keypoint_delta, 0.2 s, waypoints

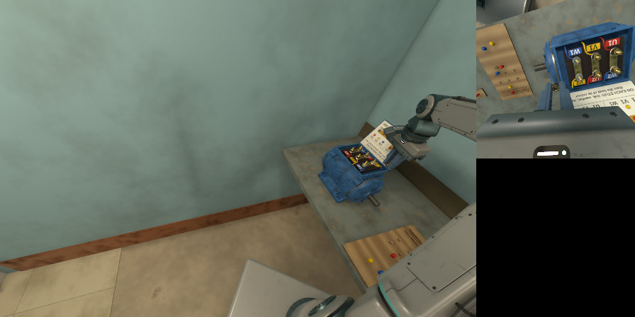R 546 497 447, 0 100 0, -9 0 100, 12. Base. Camera 749, 0 73 69, 100 0 0

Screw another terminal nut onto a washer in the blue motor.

R499504534508499514492499484 B500500500
